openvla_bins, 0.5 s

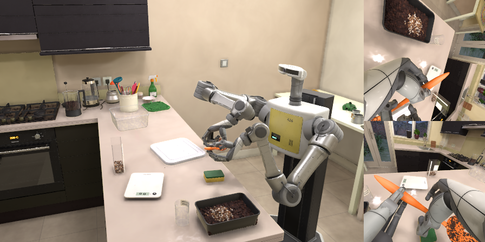R 153 129 1409, -14 99 -6, -93 -11 34, 30, tips 14 19 122, 16 83 123, 7 47 80, -11 43 71. L 129 127 1335, -96 -12 27, 15 -99 9, 8, tips 16 -37 133, 23 -61 135, 6 -61 134, -11 -60 131. Base. Camera 791, -2 -94 -34

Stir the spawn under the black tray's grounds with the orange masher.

137 64 133 110 123 99 75 128 128 128 128 128 128 128 128 128 128 128 128 135 127 112 120 128 138 0 127 128 128 128 128 128 128 128 128 128 128 128 128 128 128
